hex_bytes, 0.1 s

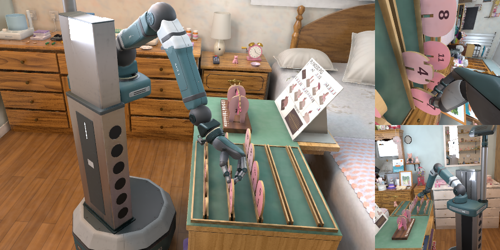R 163 612 753, -5 63 -77, 100 0 -6, 1, tips 15 37 124, 21 53 126, 4 53 125. Base. Camera 706, 2 49 87, 100 -3 0

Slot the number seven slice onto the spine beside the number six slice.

77F7FF79A800800800FFF800800800800800800800800800800800800
